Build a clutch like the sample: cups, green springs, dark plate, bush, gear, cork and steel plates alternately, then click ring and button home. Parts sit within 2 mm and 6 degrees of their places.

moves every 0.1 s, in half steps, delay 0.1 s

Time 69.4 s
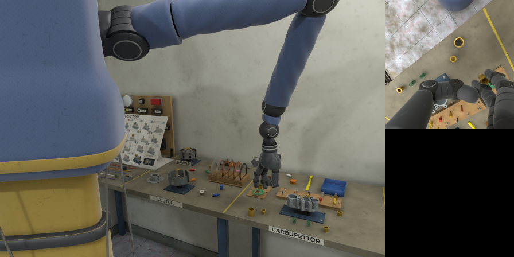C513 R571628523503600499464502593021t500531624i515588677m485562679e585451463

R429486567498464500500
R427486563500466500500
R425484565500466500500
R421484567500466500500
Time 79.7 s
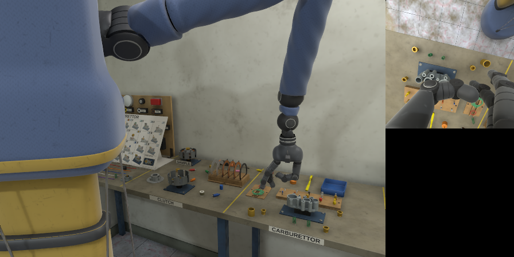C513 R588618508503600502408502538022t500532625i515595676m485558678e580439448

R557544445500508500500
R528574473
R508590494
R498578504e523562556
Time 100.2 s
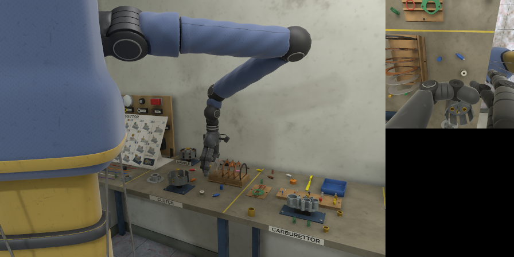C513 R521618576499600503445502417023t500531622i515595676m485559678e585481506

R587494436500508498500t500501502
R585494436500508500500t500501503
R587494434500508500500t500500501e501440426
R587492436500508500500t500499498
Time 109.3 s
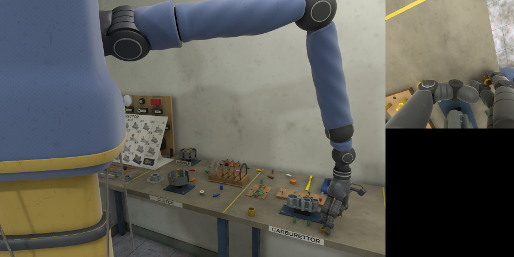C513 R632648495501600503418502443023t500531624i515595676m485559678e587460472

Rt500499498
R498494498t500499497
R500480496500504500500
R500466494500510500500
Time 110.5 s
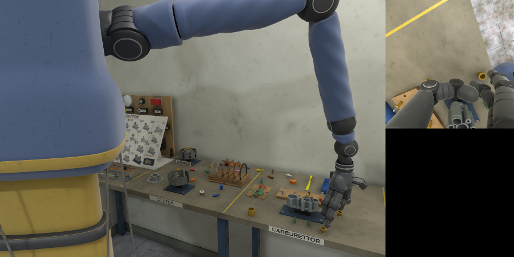C513 R632640494500600503413501450023t500532625i515595676m485559678e586454467

R494502498t500499497
R492506498
R492508498
R492506498
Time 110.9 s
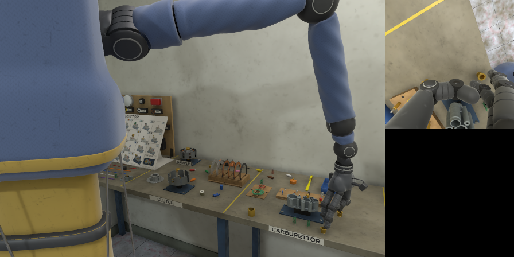C513 R631642493500600503413501450023t500531622i515595676m485559678e586454468

R492506500
R492506498t500500501
R492506498t500500502
R494506498t500501502
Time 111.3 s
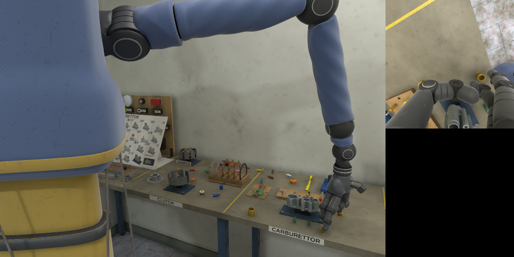C513 R630644493500600503413501450023t500531623i515595676m485559678e586456469

R494506498t500501503
R496506498t500501501
R498506500t500499498
R498506500t500499496
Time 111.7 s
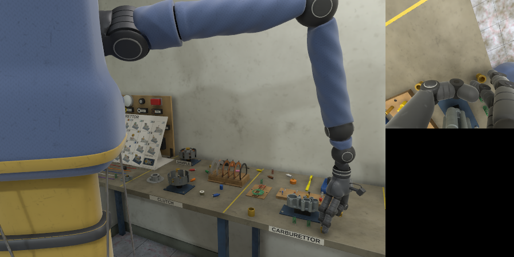C513 R630646493500600503413501450022t500532625i515595676m485559678e586457470

R498506500
R496506500
R496504500
R496500500t500500501
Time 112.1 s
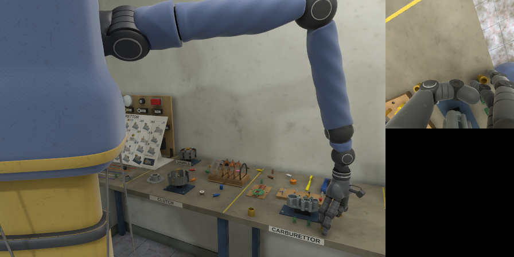C513 R629648493500600503413501450023t500531622i515595676m485559678e587459472

R496498500t500500502
R494500500t500500502
Rt500500502
R496500500t500501503
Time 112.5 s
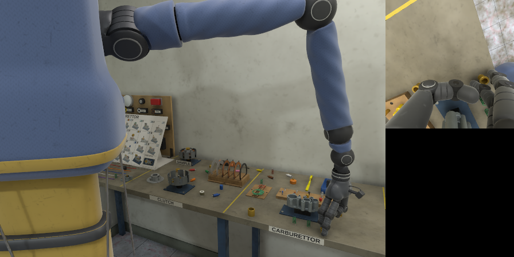C513 R629648493500600503413501450023t500531623i515595676m485559678e587459472

R498496500t500501501
Rt500499498
Rt500499496
hold
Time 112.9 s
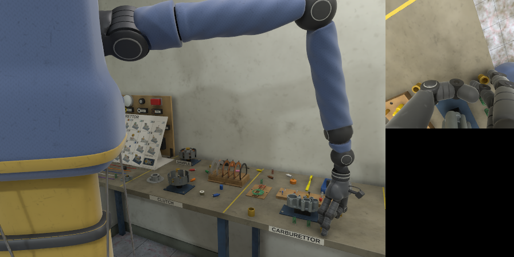C513 R629648493500600503413501450023t500531624i515595676m485559678e587459472

hold
hold
R500494498t500500501
Rt500500502
R500494500
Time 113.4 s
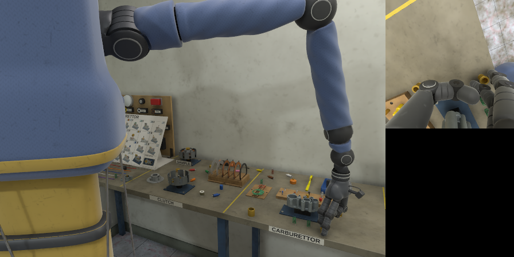C513 R629648493500600503413501450023t500531622i515595676m485559678e587459472

Rt500501502
Rt500501502
hold
Rt500499498i500492502m500506500
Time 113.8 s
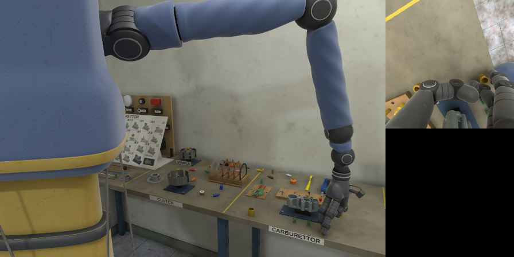C513 R629648493500600503413501450023t500532624i515595676m485559678e587459472

Rt500499497
Ri500493502
Ri500494501m500505499
Ri500491502m500507499
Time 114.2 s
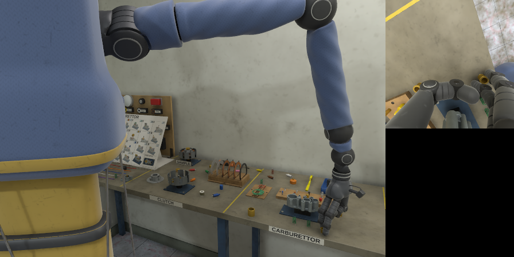C513 R629648493500600503413501450022t500531622i515590677m485562678e587459472

Ri500489502m500510498
Rt500500501i500488503m500512498
Rt500500502i500487504m500515498
Ri500486505m500517498
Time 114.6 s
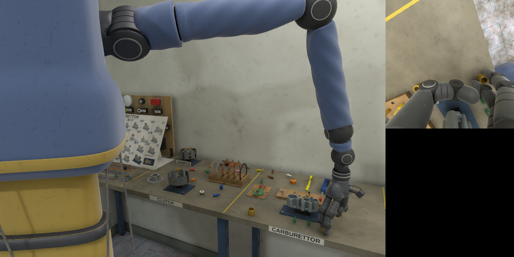C513 R629648493500600503413501450021t500531622i515587677m485562678e587459472

hold
hold
hold
R498494498
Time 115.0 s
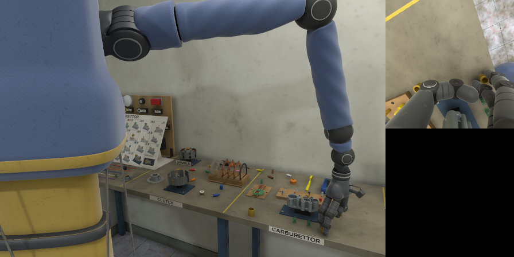C513 R629648493500600503413501450023t500531624i515589677m485564679e587459472

R498486498
R498460498
R498430498
R498404498
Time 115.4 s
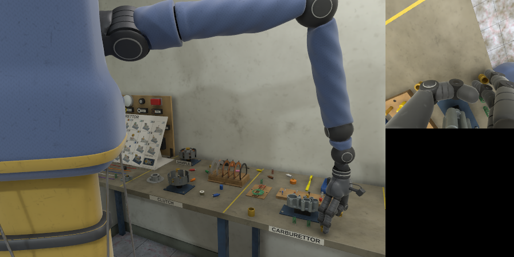C513 R629644493500600503414502450023t500531624i515589677m485564679e586456469

R494392500e483438450
R488392508500498500500
R474404520500494500500
R447440541500486502500
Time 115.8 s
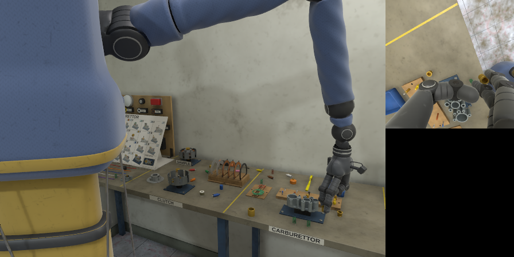C513 R628623494501600503414502449023t500531624i515589677m485564679e582439457

R425476563500478502500
R415496572500474500500e506508518
R411500574500472500500e508516520
R411500572500472502500e510518526
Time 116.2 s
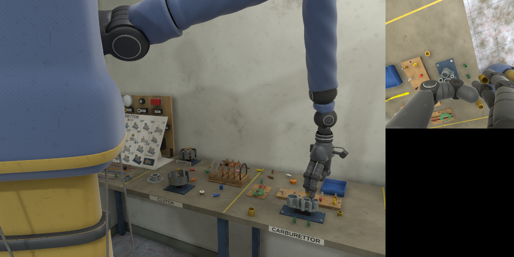C513 R614615505501600503422503437023t500531624i515589677m485564679e580433456

R409500568500474502500e511522530
R411500564500476500500e511522528
R409500566500474500500e511524528
R409500566500474502500
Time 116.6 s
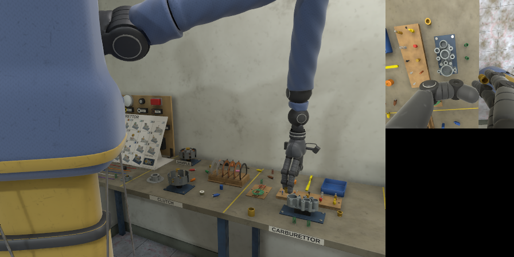C513 R595615520500600503436502423023t500531624i515589677m485564679e581435460

R409500566500474502500
R409498566500474500500
R407498564500474500500
R405500562500474502500
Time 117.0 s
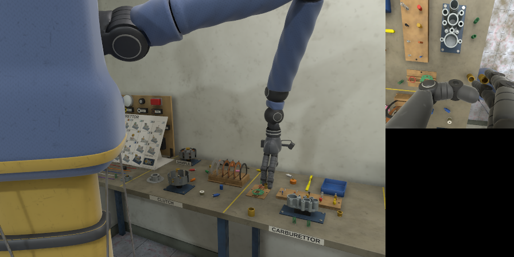C513 R575616534499600503453502412023t500531624i515589677m485564679e584441467

R407500562500476502500
R407500560500476500500e511558544
R405498560500474500500e511560542
R405498560502474500500
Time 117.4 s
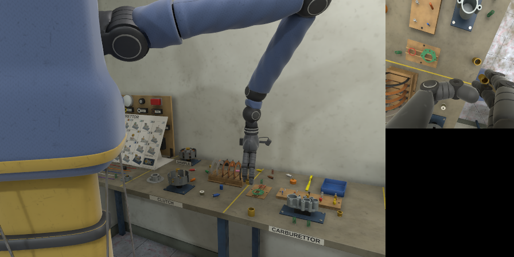C513 R555616548498600502471502404023t500531624i515589677m485564679e586451477

R405498558502474500500
R403500556500474500500
R403500558500474500500
R403500556500474500500
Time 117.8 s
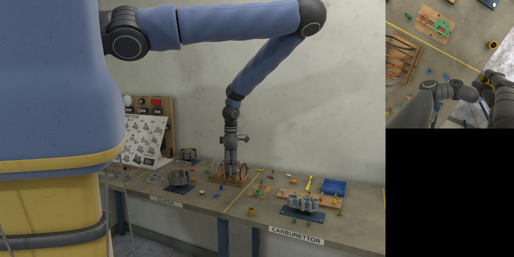C513 R534616561498600503491503400023t500531624i515589677m485564679e587464489

R403498556500474500500
R401498556500474500500
R401498554500474500500
R401500552500474500500
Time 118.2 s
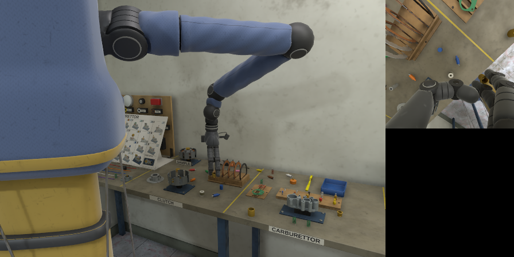C513 R513617574497600502511503401023t500531624i515589677m485564679e585481505

R403498552500472498500
R401498552500472498500e462566595
R399500552500474500500
R399498552500474500500
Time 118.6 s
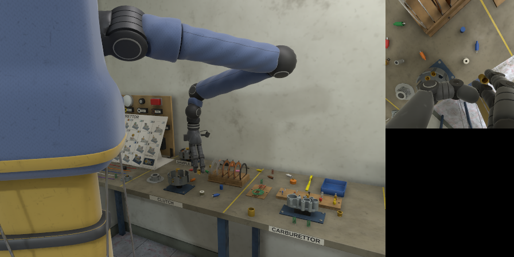C513 R492617585497600502532503405023t500531624i515589677m485564679e578497525

R401500548500472500500
R403510546500472498500
R413522542500474498500e445546579
R444536525500484500500e463518553
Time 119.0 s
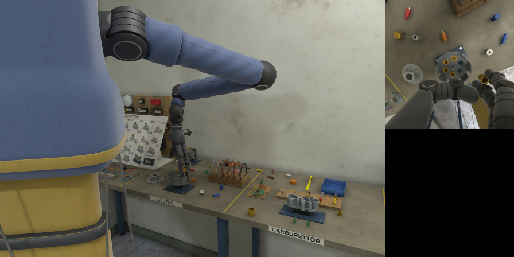C513 R471618597496600501551502414023t500531624i515589677m485564679e565511546

R476544510502494500500e486494528
R494530500e498490510
hold
hold
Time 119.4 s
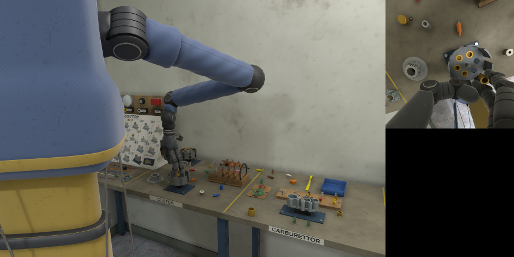C513 R463627600497600501557502418023t500531624i515589677m485564679e559512555

hold
R496510502
R496524504
R498532504
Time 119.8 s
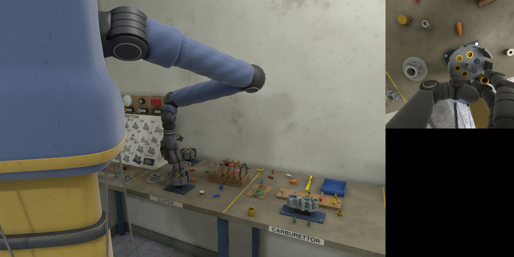C513 R463627601496600501557503418023t500531624i515589677m485564679e559513556

R498532500
R498526498
R498520498
R498510498
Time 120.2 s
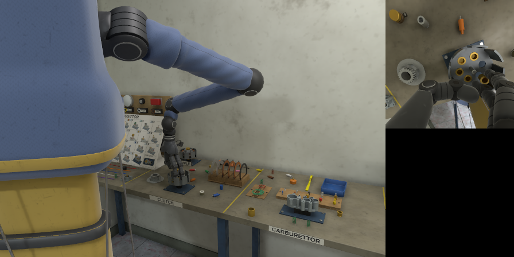C513 R463635601496600501557503418023t500531624i515589677m485564679e558516555

hold
hold
hold
R498498500
R496498502
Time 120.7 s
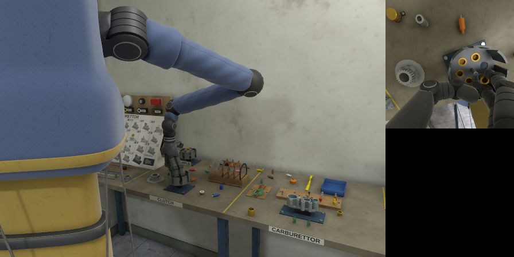C513 R463636601496600501557503418023t500531624i515589677m485564679e558517555

R496500502
R496500498
R498500496
R498496498
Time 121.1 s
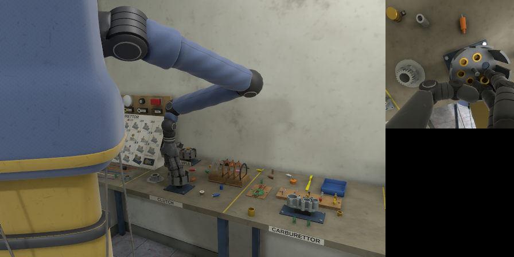C513 R463637602496600501557503418023t500531624i515589677m485564679e557517556

hold
hold
hold
hold
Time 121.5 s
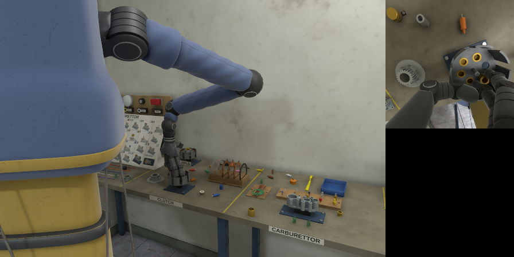C513 R463637602496600501557503418023t500531624i515589677m485564679e557517556

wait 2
R498498498
R500500496
hold
R498500496
R496500496
R498500496
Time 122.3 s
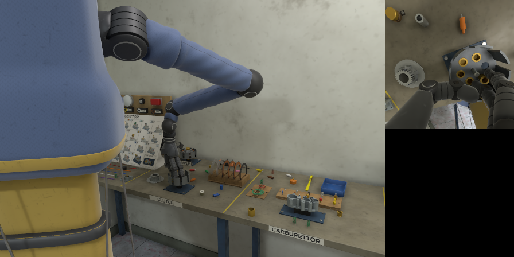C513 R463637602496600501557503418023t500531624i515589677m485564679e557518555

R498496498t500501502i500496502m500512498
Rt500501501i500494502
Rt500500497i500491503m500509498
R500498498i500487504m500505499
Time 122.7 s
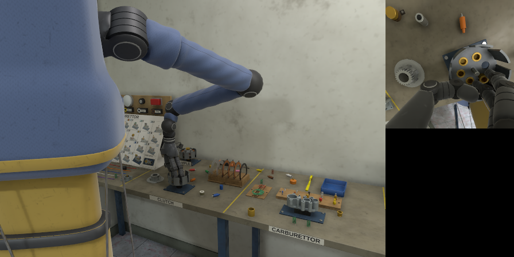C513 R463637601496600501557503418024t500532625i515590677m485566678e557518556

Ri500485504m500504499
Ri500483504m500504499
Rt500499501i500503500m500491500
Rt500500501i500508498m500489499
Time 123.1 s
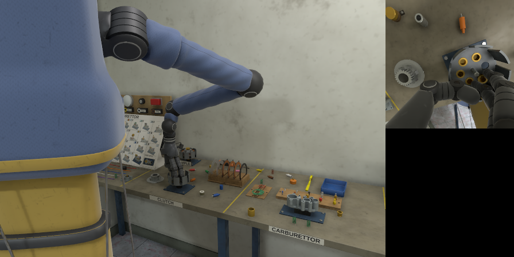C513 R463637601496600501557503418020t500531621i515585678m485562678e557518555

Rt500500502i500511497m500489500
Ri500511496m500492500
Rt500501502i500505498
Rt500501502i500501499m500494500
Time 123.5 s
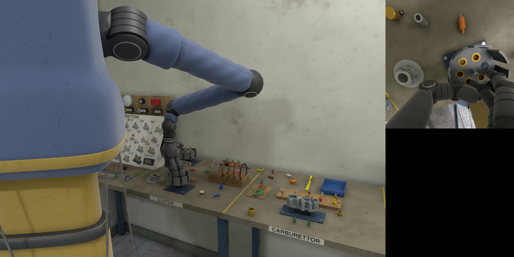C513 R463637601497600501557503418022t500531623i515595676m485558678e557518555

Rm500494501
Rt500499497m500495501
hold
Rm500496500
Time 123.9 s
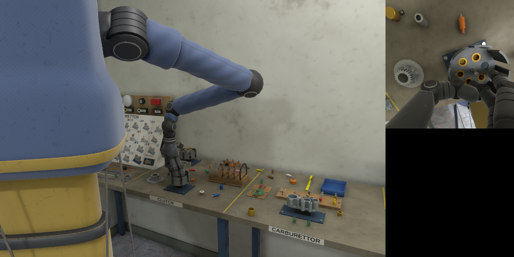C513 R463637601497600501557503418022t500532624i515596675m485558678e557518555

hold
hold
R496466500t500500501m500496499
R500432498t500500502
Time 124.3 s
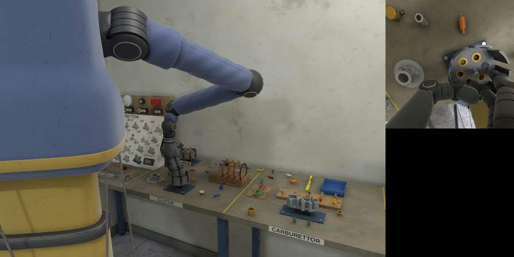C513 R463637601497600501557502418023t500531622i515596675m485558678e557518555

R514412490t500501502m500499499
R532414481t500501502i500500501m500502500
R561440467t500501502m500503500e549438449
R585468460t500500501m500503501e557436427
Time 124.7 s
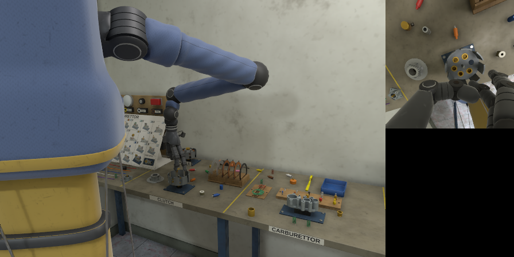C513 R468620599496600502557503418022t500532624i515596675m485556678e562509552

R597484454498498500500t500499497
R595488454
R595488454
R595486456500498500500
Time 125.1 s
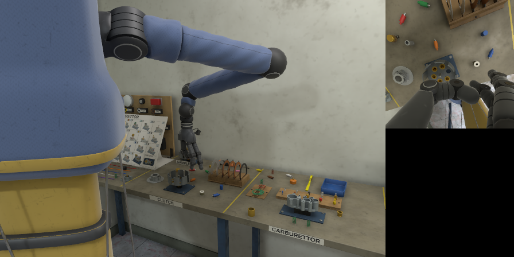C513 R489616590496600501558503419024t500531622i515596676m485559678e575497535

R595486454
R595486454t500500501
R595486452500498500500t500500502
R595486454
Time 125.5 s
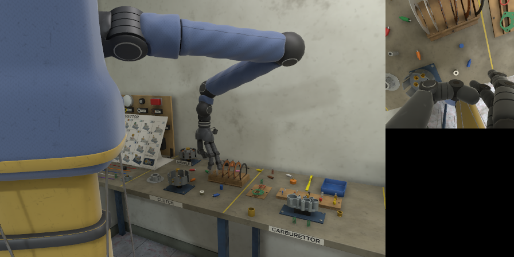C513 R511614580496600501559503419024t500531622i515596676m485559678e583485514

R595488454t500501502
R597486454500498498500t500501502
R597486454t500501501
R593486452t500499498
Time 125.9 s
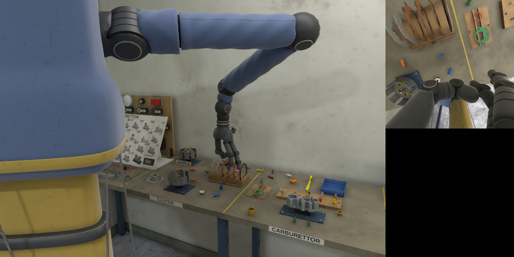C513 R532612571497600501560503420023t500532625i515596676m485559678e587472496

R593486454t500499497e501452428
R595486454500498500500e497460436
R595486454e495462442
R593488452
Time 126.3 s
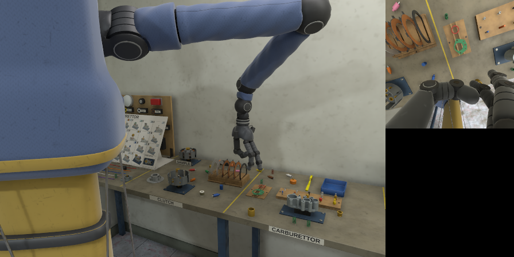C513 R553610561496600500561503421024t500531622i515596676m485559678e587461480

R595484454500498498500t500500501
R595486454
R593486454t500500502
R593486454500498500500t500501502e493478466
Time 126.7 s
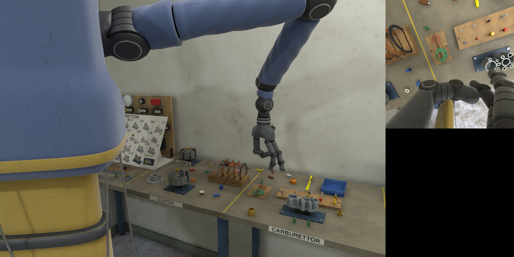C513 R575607552497600500562502421024t500531623i515596676m485559678e586452469

R593486454t500501502e493482468
R595486454e494486478
R595486452t500499498e494484482
R595486454500498498500t500499497e496488490
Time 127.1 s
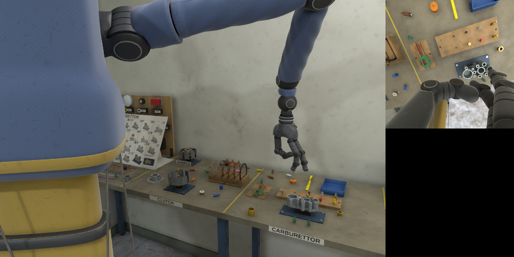C513 R596605542496600500562503422023t500532625i515596676m485559678e584447461

R595486454e498496494
R593484456
R593488454
R591494456500498498500t500500501
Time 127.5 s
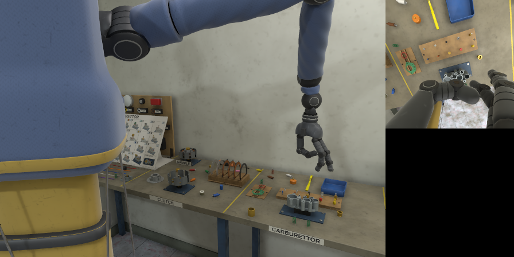C513 R617603533496600500563503422024t500531622i515596676m485559678e583443458

R571526465e510526526
R544564477t500500502e515546542
R520590490t500501502e517556552
R506600498t500501502e517562560
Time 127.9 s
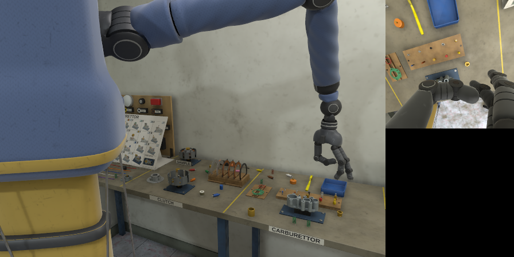C513 R631612526496600500564503423023t500531624i515596676m485559678e584446462

R496602502e515564564
R494598500t500499498e513566568
R494580500t500499497e509556560
R496556500e505544544
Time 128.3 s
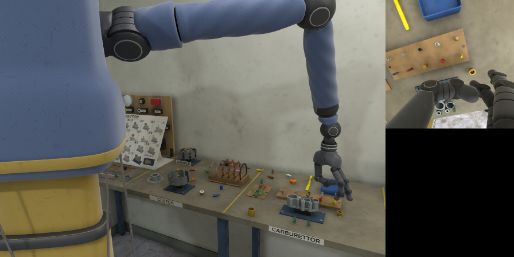C513 R631634526496600500564503423023t500532624i515596676m485559678e587458473

R498528498
R496506498
hold
Rt500500501
